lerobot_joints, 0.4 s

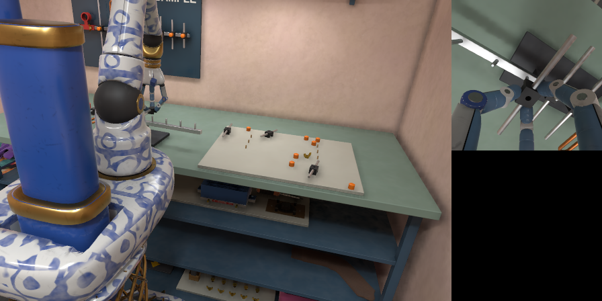R joints -8 21 9 111 -2 48 -71, 463 115 132, -1 3 -100, 3 100 3, 24, tips 0 -16 146, 21 12 146, -18 10 147. Torso joints 533. Base. Camera -607 -417 500, 89 20 -41, 25 -97 6
{"j1.pos": -7.5, "j2.pos": 21.2, "j3.pos": 8.8, "j4.pos": 111.3, "j5.pos": -2.0, "j6.pos": 47.5, "j7.pos": -71.2, "grip.pos": 17, "thumb_x.pos": 0.0, "thumb_y.pos": -16.4, "thumb_z.pos": 145.5, "index_x.pos": 20.6, "index_y.pos": 12.0, "index_z.pos": 146.1, "middle_x.pos": -17.8, "middle_y.pos": 10.0, "middle_z.pos": 146.7, "t1.pos": 532.5, "forward.pos": 0.0, "left.pos": 0.0, "turn_left.pos": 0.0}

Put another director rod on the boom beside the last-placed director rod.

{"j1.pos": -6.7, "j2.pos": 22.1, "j3.pos": 9.2, "j4.pos": 112.3, "j5.pos": -1.5, "j6.pos": 45.9, "j7.pos": -72.8, "grip.pos": 7, "thumb_x.pos": 0.0, "thumb_y.pos": -5.5, "thumb_z.pos": 140.1, "index_x.pos": 2.7, "index_y.pos": 4.5, "index_z.pos": 138.1, "middle_x.pos": 2.0, "middle_y.pos": 1.7, "middle_z.pos": 136.7, "t1.pos": 532.5, "forward.pos": 0.0, "left.pos": -0.2, "turn_left.pos": 0.0}
